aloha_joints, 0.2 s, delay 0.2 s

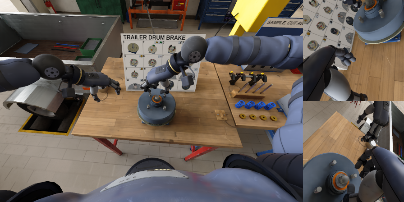R joints 99 49 -98 123 97 -49 -5, 415 -64 1017, 0 0 -100, 22 98 0, 22, tips 17 21 106, 17 72 107, 7 44 74, -10 40 66, -21 39 59. L joints 106 60 -113 121 99 -41 -9, 450 150 988, 0 0 -100, -42 91 0, 75, tips 15 -2 124, 24 -92 125, 6 -92 125, -10 -40 66, -21 -39 60. Torso joints 700. Base. Head -7 56. Camera 120 -9 1399, 55 -7 -83, -13 -99 0
[1.858, 1.046, -1.974, 2.107, 1.720, -0.724, -0.165, 0.78, 0.015, -0.002, 0.124, 0.024, -0.092, 0.125, 0.006, -0.092, 0.125, -0.010, -0.040, 0.066, -0.021, -0.039, 0.060, 1.726, 0.850, -1.712, 2.145, 1.693, -0.850, -0.082, 0.23, 0.017, 0.021, 0.106, 0.017, 0.072, 0.107, 0.007, 0.044, 0.074, -0.010, 0.040, 0.066, -0.021, 0.039, 0.059, 0.700, 0.000, 0.000, 0.000, -0.126, 0.978]

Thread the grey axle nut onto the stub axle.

[1.861, 1.045, -1.974, 2.109, 1.719, -0.726, -0.161, 0.78, 0.015, -0.001, 0.124, 0.024, -0.092, 0.125, 0.006, -0.092, 0.125, -0.010, -0.040, 0.065, -0.021, -0.039, 0.059, 1.746, 0.759, -1.717, 2.077, 1.651, -0.842, 0.033, 0.23, 0.017, 0.021, 0.106, 0.017, 0.072, 0.107, 0.007, 0.044, 0.074, -0.010, 0.041, 0.066, -0.022, 0.039, 0.059, 0.699, 0.000, 0.000, 0.000, -0.125, 0.978]
